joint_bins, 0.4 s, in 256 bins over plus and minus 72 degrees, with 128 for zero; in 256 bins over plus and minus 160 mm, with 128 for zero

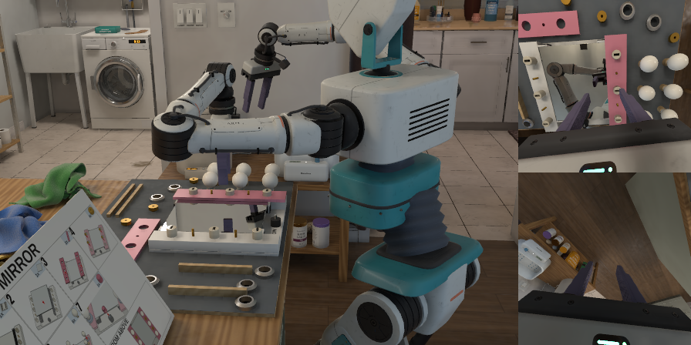R joints 117 12 -124 53 -64 71 38, 675 -152 173, 32 -2 -95, 7 100 0, 56. L joints 94 61 -77 124 101 -103 -72, 362 251 120, 0 0 -100, 70 -71 0, 70. Torso joints 290. Base. Camera -727 1162 651, 68 -65 -35, -69 -72 -2

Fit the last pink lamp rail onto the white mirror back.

128 128 128 128 128 128 128 112 128 128 128 128 128 128 129 140 128 128 128 149
